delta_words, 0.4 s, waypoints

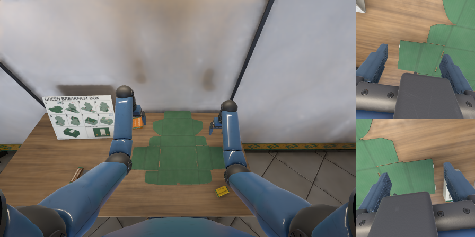R 248 746 476, 0 100 0, 100 0 0, 94. L -247 678 503, 0 100 0, 100 0 0, 94. Base. Camera 880, 0 79 62, 100 0 0

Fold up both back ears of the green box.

R left 43 down 59 near 18 tipaway 0 close 48 L right 26 down 102 near 37 tipaway 0 close 54 B500500500
